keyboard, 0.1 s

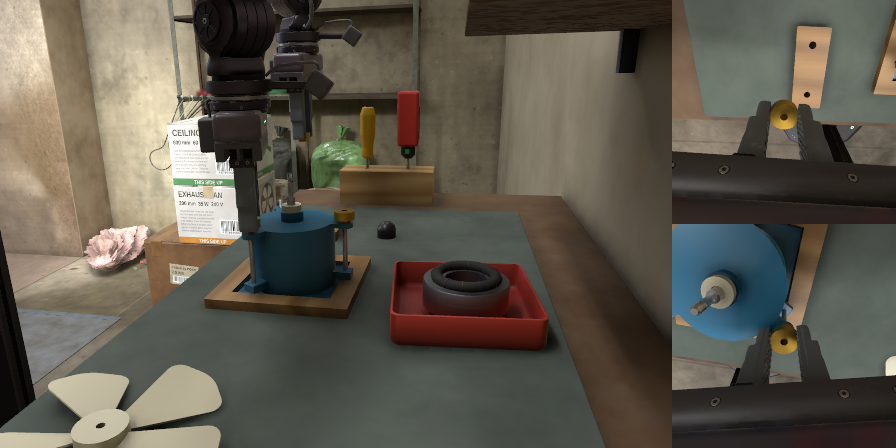R -103 165 588, 0 100 0, 6 0 -100, 22. L -57 104 884, 0 100 0, -26 0 -97, 23. Base. Camera 1131, -1 29 96, 100 3 0

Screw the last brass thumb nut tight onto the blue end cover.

R> e4 z11 L> x23
